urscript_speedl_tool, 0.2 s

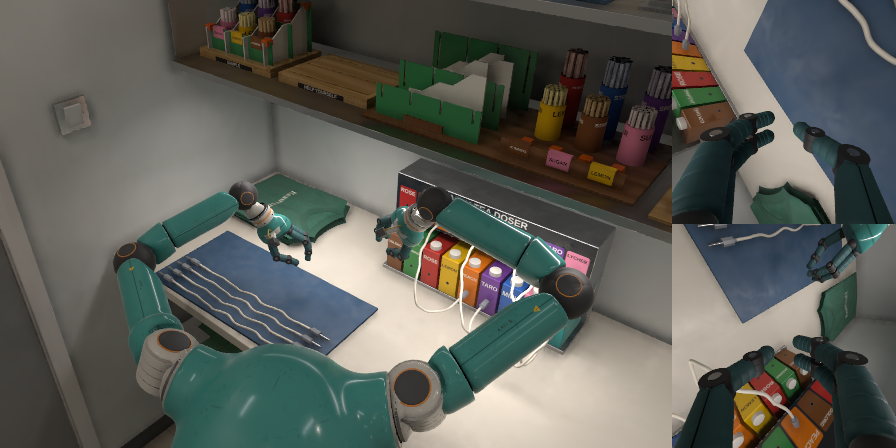R 118 816 1154, -34 78 53, -40 -63 67, 20, tips 0 -19 146, 12 18 146, -12 18 147. L -98 948 1277, 57 82 2, -82 57 -8, 20, tips 0 19 145, 12 -18 147, -12 -18 146. Base. Camera 1060, 0 55 83, 100 0 0

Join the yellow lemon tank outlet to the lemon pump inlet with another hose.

speedl(in_tool([0.142, -0.023, 0.033, 0.31, -0.25, 0.58]), a=5) # right
rq_move(214) # right
set_thumb([0.000, 0.000, 0.000]) # right
set_index([0.000, 0.000, 0.000]) # right
set_middle([0.000, 0.000, 0.000]) # right
speedl(in_tool([-0.065, 0.113, -0.100, -0.30, -0.14, -0.37]), a=5) # left
rq_move(214) # left
set_thumb([0.000, 0.000, 0.000]) # left
set_index([0.000, 0.000, 0.000]) # left
set_middle([0.000, 0.000, 0.000]) # left
set_base([0.000, 0.000, 0.00])
